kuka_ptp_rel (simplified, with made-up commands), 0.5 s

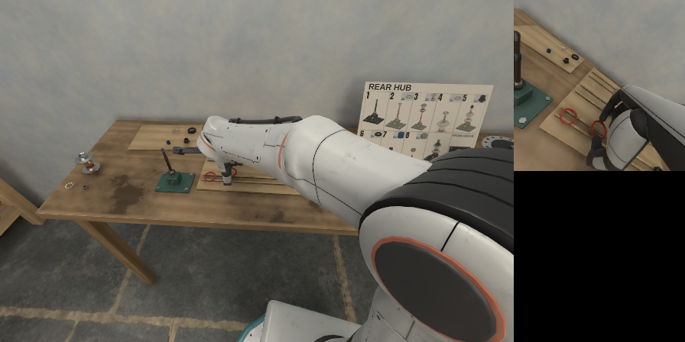R joints -49 7 112 -51 42 55, 498 395 50, 2 1 -100, 98 18 2, 21, tips 24 36 155, 24 93 157, 9 63 94, -14 58 84, -30 58 76. Torso joints 357. Base. Camera 18 178 604, 67 17 -73, 25 -97 0

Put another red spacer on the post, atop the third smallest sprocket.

PTP_REL {A1 11.47, A2 -11.11, A3 8.36, A4 10.41, A5 -4.16, A6 -16.46}
GRIP(6.3)
SET_thumb({thumb_x -0.2, thumb_y 1.0, thumb_z -0.1})
SET_middle({middle_x 0.0, middle_y 0.5, middle_z -1.1})
SET_ring({ring_x 0.0, ring_y 1.6, ring_z -1.5})
